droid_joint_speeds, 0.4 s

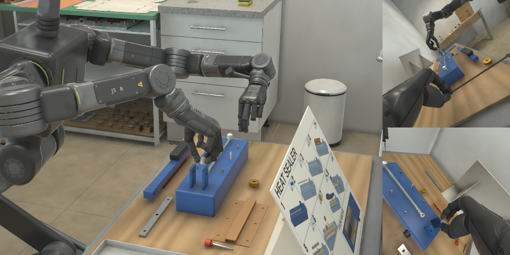R joints 125 64 -108 111 79 -60 41, 540 -273 153, 0 0 -100, 98 19 0, 6, tips 15 35 124, 24 55 125, 6 57 125, -10 42 56, -22 42 51. L joints 81 26 -57 49 120 -87 -81, 603 118 69, -6 -37 -93, 15 91 -38, 0, tips 13 -42 124, 24 -48 125, 6 -53 124, -10 -42 60, -22 -41 54. Torso joints 172. Base. Camera 736 -1506 753, -16 91 -39, 98 17 -1

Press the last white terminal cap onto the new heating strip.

[-0.05, -0.20, -0.03, 0.09, -0.15, 0.01, 0.34, 1.00, 0.000, 0.000, 0.000, 0.000, 0.000, 0.000, -0.001, -0.003, -0.001, 0.000, 0.000, 0.000, 0.000, 0.000, 0.000, 0.00, -0.01, 0.00, -0.01, 0.00, 0.00, -0.01, 1.00, 0.000, 0.000, 0.000, 0.000, 0.000, 0.000, 0.000, 0.000, 0.000, 0.000, 0.000, 0.000, 0.000, 0.000, 0.000, 0.003, 0.000, 0.000, 0.000]
